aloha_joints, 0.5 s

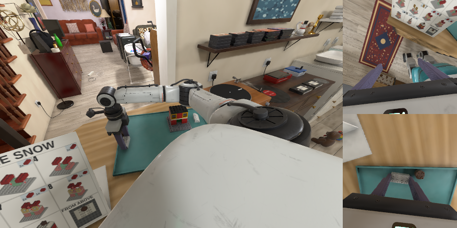R joints 64 48 -69 88 73 -91 3, 504 -296 27, 0 0 -100, 55 -84 0, 62. L joints -2 128 44 119 -37 99 -130, 269 258 382, 0 0 -100, 0 -100 0, 128. Torso joints 373. Base. Head -60 40. Camera 112 -74 531, 38 -66 -65, -87 -50 0
[-0.039, 2.232, 0.776, 2.081, -0.641, 1.729, -2.262, 1.00, 1.125, 0.840, -1.206, 1.533, 1.281, -1.584, 0.056, 0.49, 0.373, 0.000, 0.000, 0.000, -1.051, 0.701]

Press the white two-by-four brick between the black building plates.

[-0.039, 2.232, 0.775, 2.081, -0.641, 1.729, -2.262, 1.00, 1.138, 1.079, -1.128, 1.685, 1.375, -1.645, -0.055, 0.40, 0.373, 0.000, 0.000, 0.000, -1.049, 0.701]
